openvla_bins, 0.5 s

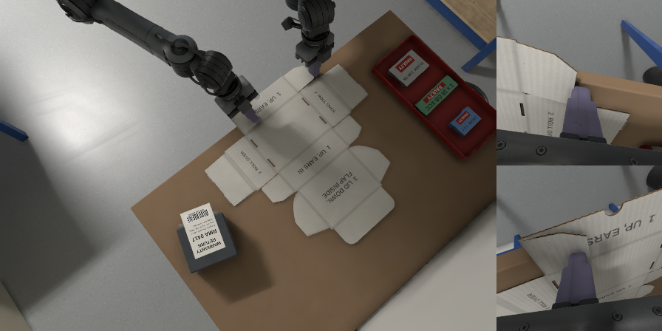R 12 -136 972, 44 39 81, 75 -66 -9, 0. L 189 -273 1012, 15 41 90, 77 -62 16, 0. Base. Camera 939, 0 -24 -97

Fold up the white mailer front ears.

128 128 128 128 128 128 0 114 132 101 81 115 128 1 128 128 128
